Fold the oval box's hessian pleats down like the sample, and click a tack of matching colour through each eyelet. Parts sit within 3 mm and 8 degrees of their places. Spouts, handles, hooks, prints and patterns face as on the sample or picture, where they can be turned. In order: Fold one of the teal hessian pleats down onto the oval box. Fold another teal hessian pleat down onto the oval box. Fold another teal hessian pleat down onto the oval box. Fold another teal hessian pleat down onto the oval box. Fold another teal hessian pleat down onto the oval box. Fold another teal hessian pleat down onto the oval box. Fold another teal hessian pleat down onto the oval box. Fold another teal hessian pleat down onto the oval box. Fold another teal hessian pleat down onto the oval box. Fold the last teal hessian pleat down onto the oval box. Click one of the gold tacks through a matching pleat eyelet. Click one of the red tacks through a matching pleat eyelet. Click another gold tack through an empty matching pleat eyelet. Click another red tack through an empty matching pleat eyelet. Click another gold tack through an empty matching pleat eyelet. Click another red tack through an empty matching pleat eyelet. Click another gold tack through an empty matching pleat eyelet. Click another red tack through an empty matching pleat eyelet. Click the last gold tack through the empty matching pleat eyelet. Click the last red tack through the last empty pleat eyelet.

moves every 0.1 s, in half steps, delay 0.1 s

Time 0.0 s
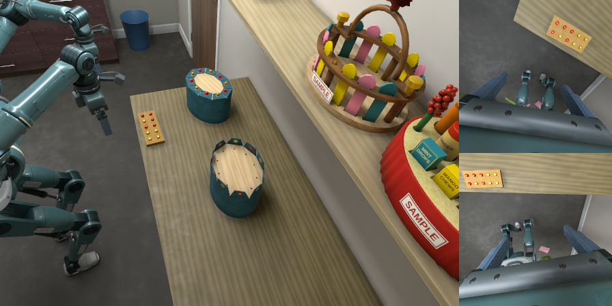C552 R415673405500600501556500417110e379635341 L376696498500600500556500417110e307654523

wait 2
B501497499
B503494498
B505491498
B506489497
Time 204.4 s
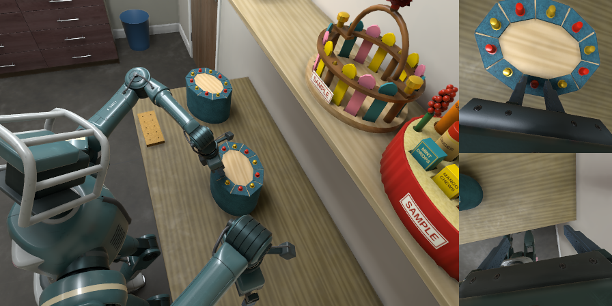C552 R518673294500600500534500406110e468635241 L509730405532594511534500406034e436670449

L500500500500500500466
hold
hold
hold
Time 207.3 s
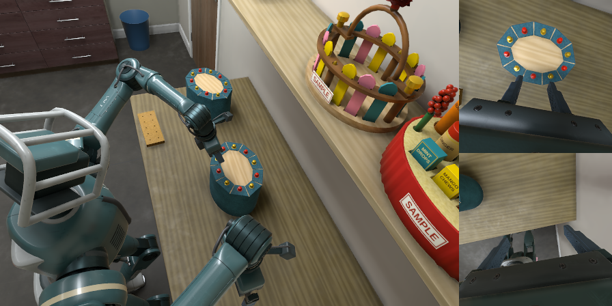C552 R518673294500600500534500406110e468635241 L506704404532594511534500406051e432659447

L482472494
L491486496
hold
hold
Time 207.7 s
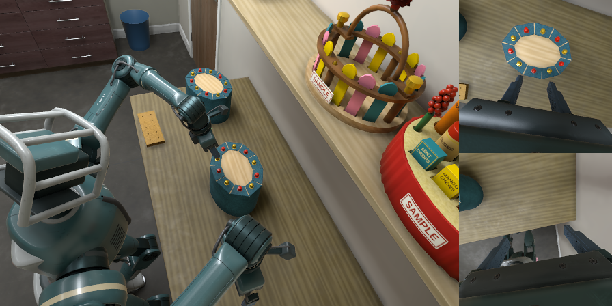C552 R518673294500600500534500406110e468635241 L502698403532594511534500406051e430657446

hold
hold
hold
hold
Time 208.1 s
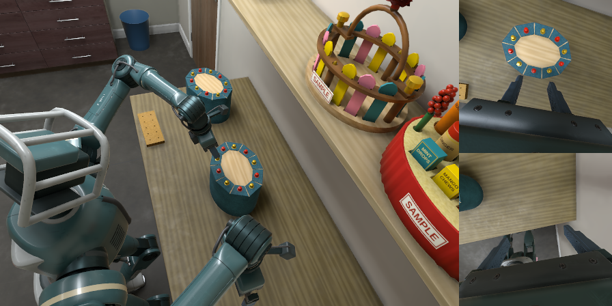C552 R518673294500600500534500406110e468635241 L502698403532594511534500406051e430657446

hold
hold
hold
hold
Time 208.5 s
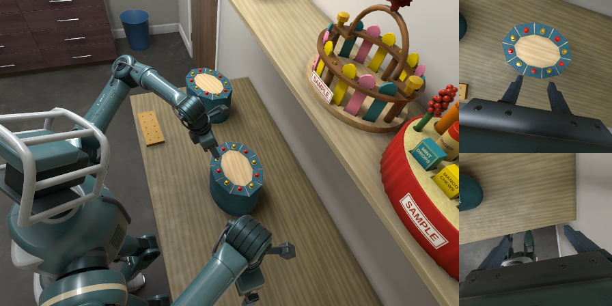C552 R518673294500600500534500406110e468635241 L502698403532594511534500406051e430657446

done
